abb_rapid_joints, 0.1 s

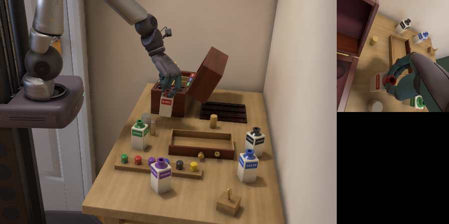R joints -10 13 10 120 -45 38 88, 456 77 142, -11 8 -99, 82 -56 -14, 15, tips 16 34 124, 23 64 125, 7 62 126, -10 42 56, -22 42 51. Torso joints 665. Base. Camera 443 -1122 667, 1 89 -45, 100 0 3
MoveAbsJ [-10.1,13.3,10.3,119.8,-44.9,37.9,88.2], vmax, fine, tool0;
g_MoveTo 14.5;
Set_thumb [15.8,33.7,123.9];
Set_index [23.4,64.2,124.8];
Set_middle [6.5,62.3,125.7];
Set_ring [-9.9,41.8,56.2];
Set_little [-21.8,41.7,51.0];
Set_torso [664.8];
Set_base [0.0,0.0,0.0];

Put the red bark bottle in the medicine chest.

MoveAbsJ [-11.3,10.0,13.0,113.6,-38.7,47.2,83.2], vmax, fine, tool0;
g_MoveTo 0.2;
Set_thumb [15.8,48.8,118.7];
Set_index [22.7,58.9,123.7];
Set_middle [5.8,52.0,120.8];
Set_ring [-10.1,41.8,56.2];
Set_little [-21.4,41.6,51.2];
Set_base [0.1,0.0,0.0];
